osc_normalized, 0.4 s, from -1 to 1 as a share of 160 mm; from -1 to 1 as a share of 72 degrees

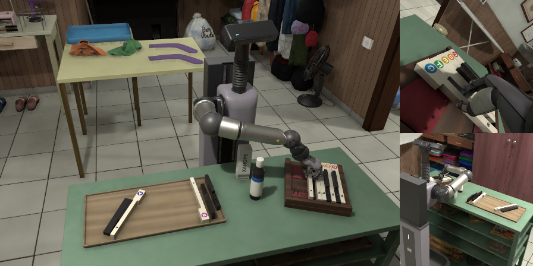R 461 171 53, -4 5 -100, 46 89 2, 9, tips 12 29 104, 20 50 106, 5 50 105, -9 37 46. Base. Camera 1377 -507 945, -81 20 -55, 23 97 2

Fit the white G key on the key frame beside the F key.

[0.000, 0.001, -0.005, 0.000, 0.000, 0.000, 1.00, 0.000, 0.000, 0.000, -0.003, -0.003, -0.007, 0.000, 0.000, 0.000, 0.000, 0.000, 0.000, 0.000, 0.000, 0.000]
